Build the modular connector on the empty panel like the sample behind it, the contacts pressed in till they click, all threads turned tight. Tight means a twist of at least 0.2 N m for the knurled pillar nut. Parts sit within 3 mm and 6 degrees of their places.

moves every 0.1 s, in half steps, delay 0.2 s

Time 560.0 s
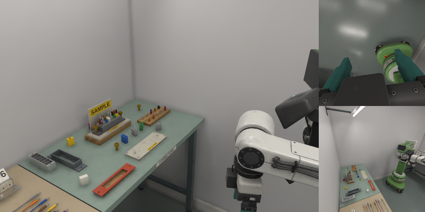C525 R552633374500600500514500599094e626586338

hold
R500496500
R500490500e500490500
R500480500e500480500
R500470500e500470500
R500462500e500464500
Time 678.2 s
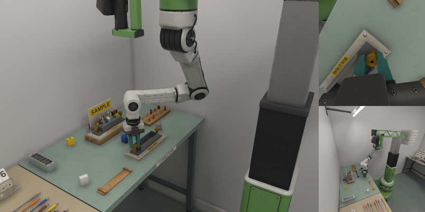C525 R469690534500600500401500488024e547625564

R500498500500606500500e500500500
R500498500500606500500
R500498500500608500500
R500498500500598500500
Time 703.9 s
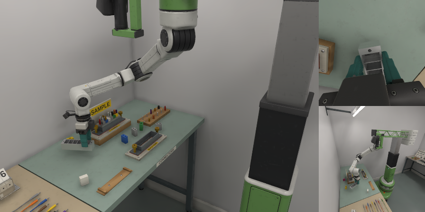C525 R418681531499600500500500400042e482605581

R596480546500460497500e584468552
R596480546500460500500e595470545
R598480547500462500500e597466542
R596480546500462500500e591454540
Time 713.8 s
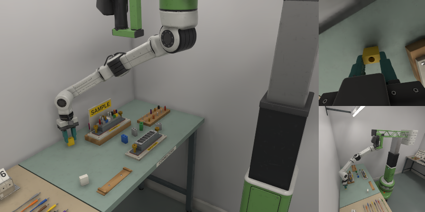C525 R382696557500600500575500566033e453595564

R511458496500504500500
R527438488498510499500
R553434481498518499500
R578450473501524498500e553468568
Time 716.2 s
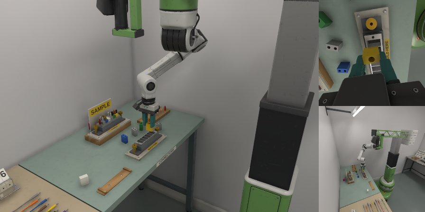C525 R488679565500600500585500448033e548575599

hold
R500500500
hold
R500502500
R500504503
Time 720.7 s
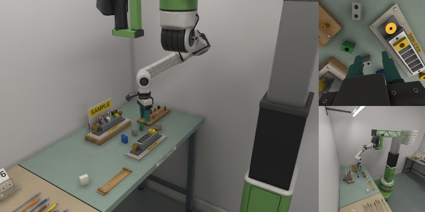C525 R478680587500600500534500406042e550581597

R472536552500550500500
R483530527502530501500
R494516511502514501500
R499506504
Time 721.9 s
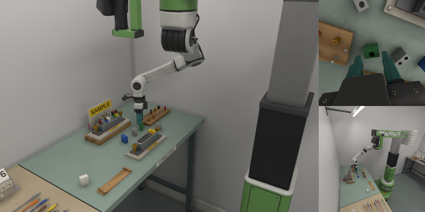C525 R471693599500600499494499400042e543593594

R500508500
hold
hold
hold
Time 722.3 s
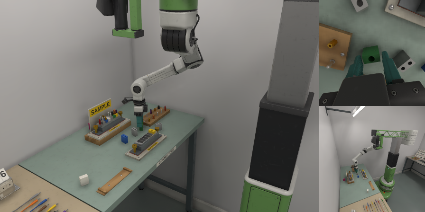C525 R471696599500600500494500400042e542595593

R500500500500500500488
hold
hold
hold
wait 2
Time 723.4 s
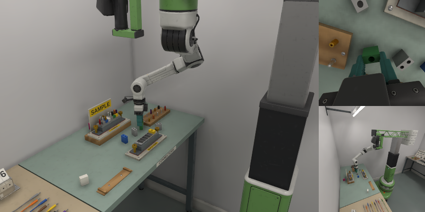C525 R471692599500600500495500400033e544592595

R490452420500430500500e485464519
R494464411500424500500e474466520
R498468409498424499500e468466521
R516466413498426499500e476464517
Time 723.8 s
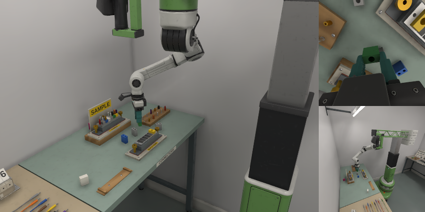C525 R470681584499600500540500408033e541583599

R541466420500430500500e494458513
R564480436500448500500e519468505
R576502456498476499500
R564520474
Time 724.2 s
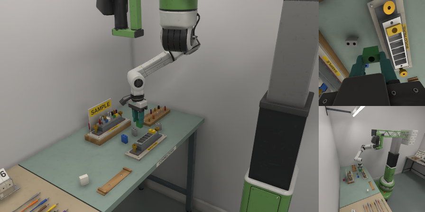C525 R475674566499600500581501442033e540575602

R533530488
R511526496
R503514500
R500502500
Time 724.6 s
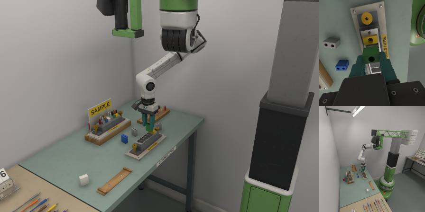C525 R486679561500600500584500446033e545577600

hold
hold
R500500500
R500504500
R500506500
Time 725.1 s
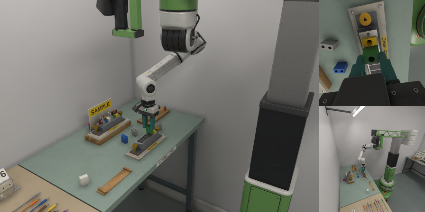C525 R486680561500600500584500446033e545577600

R500506500
R500508500
R500510500
R500510500
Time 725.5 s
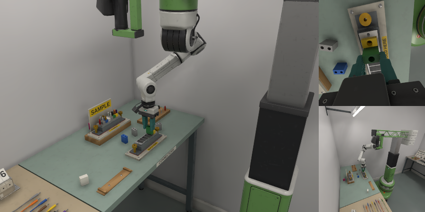C525 R486681561500600500584500446033e545578600

R500510500
R500510500
R500510500
R500510500
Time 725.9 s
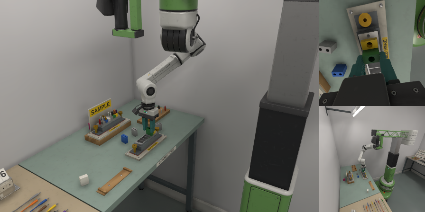C525 R486684561500600500584500446033e545580599

R500510500
R500510500
R500508500
R500508500
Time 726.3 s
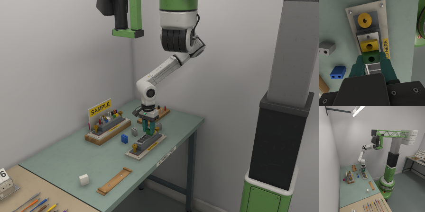C525 R486686561500600500584500446033e544581599

R500510500
R498512499
R500510500
R500508500
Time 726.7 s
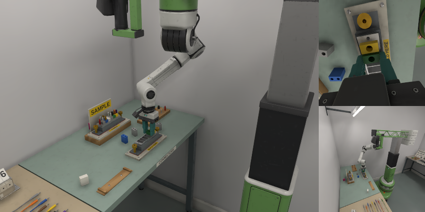C525 R486688561500600499584500446033e544583598

hold
R500500500
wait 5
R500500500500500500510
R500500500500500500509
hold
hold
hold
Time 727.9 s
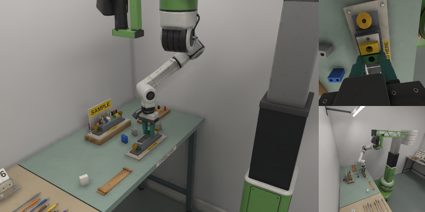C525 R486689561500600500584500446033e543583598

hold
R500496500
R500486500
R499470502
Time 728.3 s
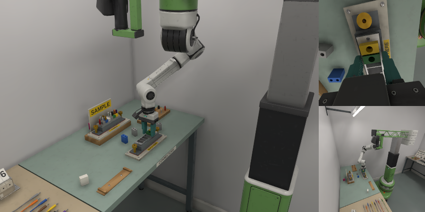C525 R486689561500600500584500446042e543583598

R492450507
R478442518500502500500
R456460539500510500500
R441486555500518500500
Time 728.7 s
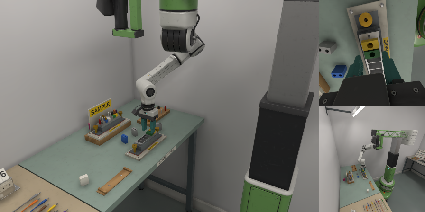C525 R485681562500600500584500446042e543576601

R434512560500528500500e472522500
R435530558502534501500
R442538551502534501500
R452538541500528500500
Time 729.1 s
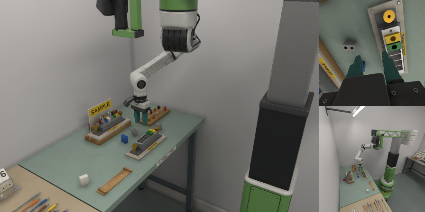C525 R472679574500600500574500433042e536579601

R472532526500518500500
R487522513502510501500
R496510505502504501500
hold
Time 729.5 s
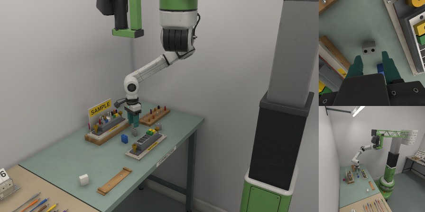C525 R464687581501600500561499421042e531585600

hold
R500506500
R500514500
R500526497
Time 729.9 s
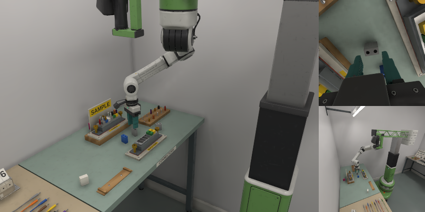C525 R463688582500600500560500420042e531586600

R500534500
R500528500
R500518500500502500500
R500508500
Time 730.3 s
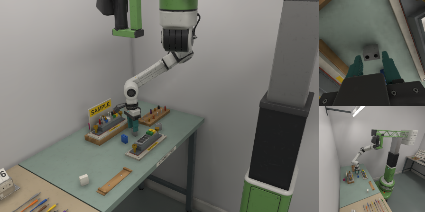C525 R463694582500600500560500420042e529589599

hold
hold
R501500498500500500488
hold
R500500500
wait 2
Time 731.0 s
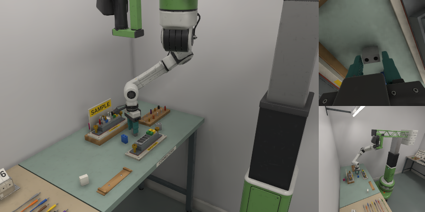C525 R463696581500600500560500420042e529590598

hold
R500496500
R500486500500500500495
R499472494500496500500e509488505
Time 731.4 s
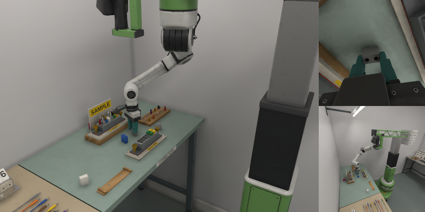C525 R463696582500600500560500420033e529590598

R493454477500482500500
R486442453500466500500
R492450430500454500500
R509464415500452500500
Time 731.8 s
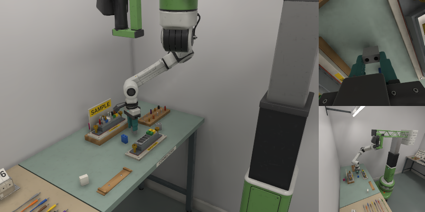C525 R462688578500600500567500426033e528585601

R543472427500470500500
R574474446e546484501
R587478462500498500500e565486496
R583486469e562486493
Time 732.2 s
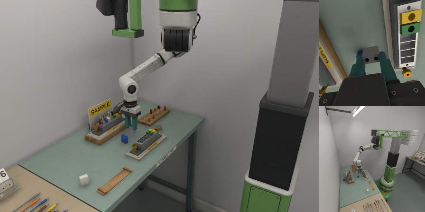C525 R467680563500600501584501446033e530580602

R559498481e542494492
R532508489
R514510496
hold
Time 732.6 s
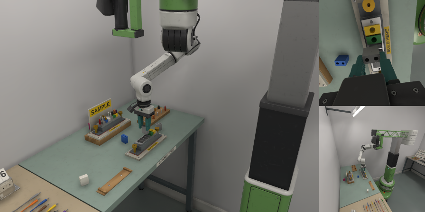C525 R482678557500600501584501447033e539579601

hold
hold
R498500499
R500504500
R500506500
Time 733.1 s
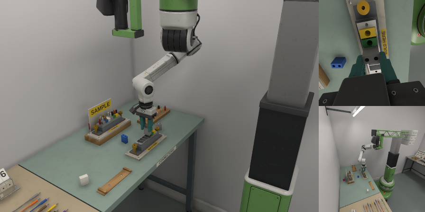C525 R483679557500600501584500447033e540579601

R500508500
R500508500
R500508500
R500510500
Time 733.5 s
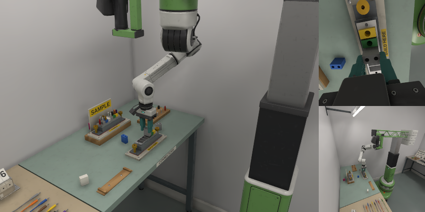C525 R483681557500600500584500446033e539580600

R500510500
R500510500
R500510500
R500510500
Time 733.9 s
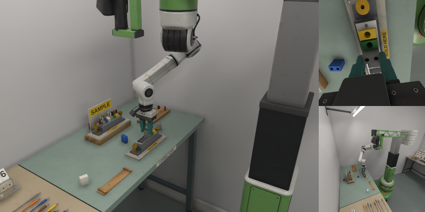C525 R483683557500600501584500446033e539581600

R500510500
R500510500
R500510500
R500510500
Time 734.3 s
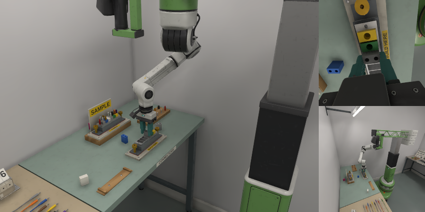C525 R483686557500600501584500446033e539583600

R500510500
R500510500
R500510500
R500508500
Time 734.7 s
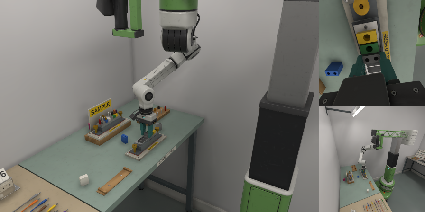C525 R483688557500600501584500446033e538584599

R500500500
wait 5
R500500500500500500510
R500500500500500500509
hold
hold
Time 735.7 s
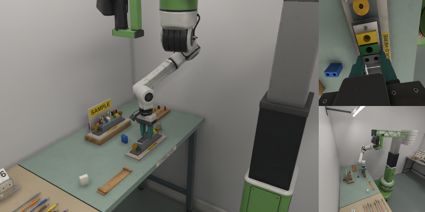C525 R483689557500600500584500446033e538584599

R500498500
R500488500
R500474497
R488458483500496500500
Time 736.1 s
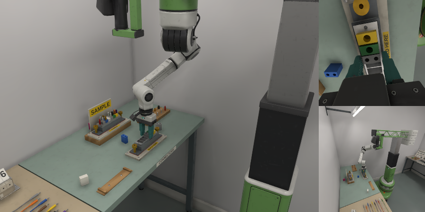C525 R483688557500600500584500446042e538584599

R472448468500488500500
R456462447500480500500
R441486430500472500500
R434504419500468500500e390550487
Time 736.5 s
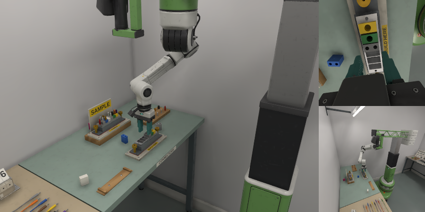C525 R479679552500600501588500452042e530582601

R434510419500466500500e388550477
R434512419500464500500e387546468
R434512419500462500500e386538463
R434510419500460500500e390534455
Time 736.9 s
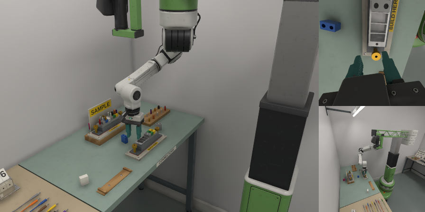C525 R465680535500600500597500474042e506592597

R434510419500460500500
R434510419500462500500
R434510419499462502500
R434510419499462502500e412516434
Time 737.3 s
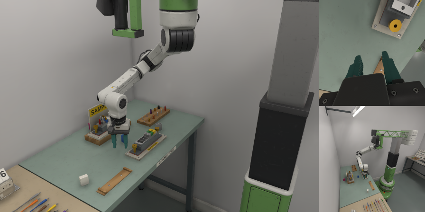C525 R451683517500600501600500504042e482598586

R436510420500462500500e418514429
R436510420500464500500e422508425
R434512419499464502500e429504423
R436512423499468502500e436504423
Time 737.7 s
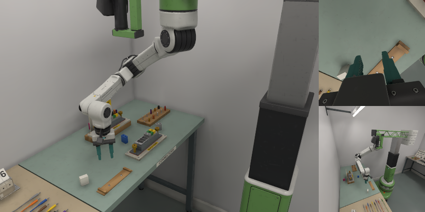C525 R436685500500600501595499532042e463601570

R441508430500472500500e446502426
R456506447500480500500e461500443
R472504465499488502500
R485502483499494502500
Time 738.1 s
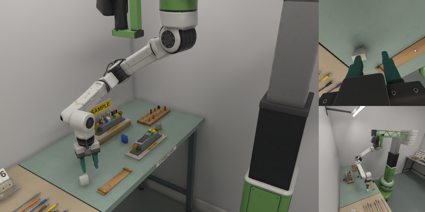C525 R423687483501600501585499553042e451601555

hold
hold
hold
hold
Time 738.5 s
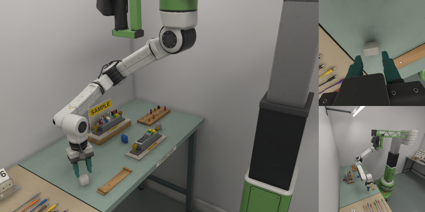C525 R420688480500600500583500556042e449601552

R500506500
R500514500
R500526500
R500534500
R500530500
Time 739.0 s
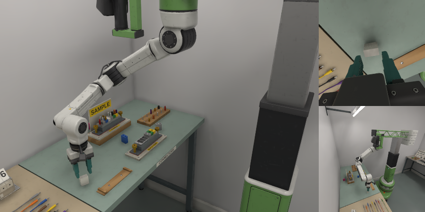C525 R420690480500600500583500556042e450603551

R499518502
R500508500
hold
hold
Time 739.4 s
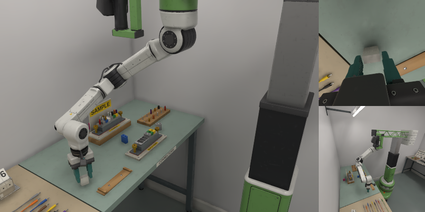C525 R420696480500600500583500556042e450604550

hold
R500498500500500500488
hold
R500500500
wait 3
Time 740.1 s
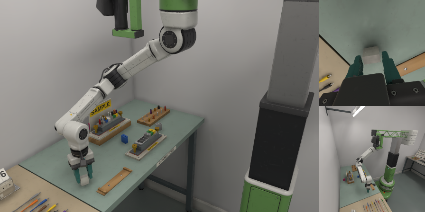C525 R420696480500600500583500556034e450604550

R500492500
R502480501500500500496
R510464513500506500500
R525448530500514500500
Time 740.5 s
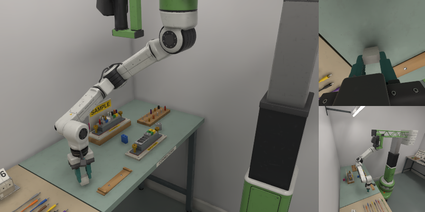C525 R420694480500600500583500556033e450604551

R541448551500520500500e533486567
R557462566500526500500
R564476574500532500500
R566482578501534498500
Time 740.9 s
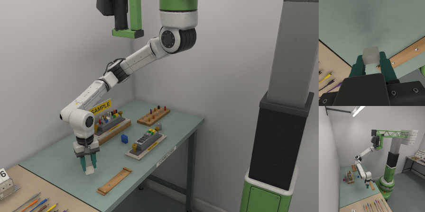C525 R429684490500600500590501544033e457600564

R566484578501536498500e578494575
R564484580500538500500e588494573
R567484579500538500500e592488568
R567484579501538498500e595482563
